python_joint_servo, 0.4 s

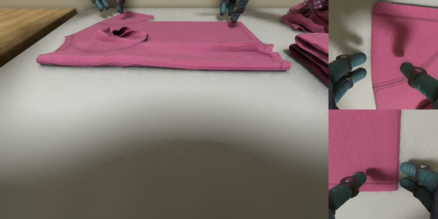R joints 89 45 -51 73 74 -98 43, 603 -175 33, -1 0 -100, 100 -1 -1, 45, tips 0 -31 145, 12 31 146, -12 31 147. L joints 105 40 -75 53 -90 86 -84, 651 149 37, 0 0 -100, -51 -86 0, 45, tips 0 32 145, 12 -30 147, -12 -31 147. Torso joints 407. Base. Head 0 49. Camera 177 0 133, 66 0 -75, 0 -100 0
right.servo_j([1.561, 0.789, -0.897, 1.278, 1.292, -1.708, 0.758])
right.gripper.move(0.045)
right.move_thumb(0.000, -0.031, 0.145)
right.move_index(0.012, 0.031, 0.146)
right.move_middle(-0.012, 0.031, 0.147)
left.servo_j([1.828, 0.690, -1.308, 0.933, -1.574, 1.500, -1.464])
left.gripper.move(0.045)
left.move_thumb(0.000, 0.032, 0.145)
left.move_index(0.012, -0.030, 0.147)
left.move_middle(-0.012, -0.031, 0.147)
torso.move(0.407)
base.move(0.000, 0.000, 0.000)
head.move(-0.001, 0.850)

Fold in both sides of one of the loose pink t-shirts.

right.servo_j([1.557, 0.787, -0.898, 1.270, 1.289, -1.702, 0.751])
right.move_middle(-0.012, 0.031, 0.146)
left.servo_j([1.828, 0.667, -1.311, 0.893, -1.578, 1.494, -1.482])
left.gripper.move(0.046)
left.move_index(0.012, -0.031, 0.146)
head.move(0.001, 0.848)
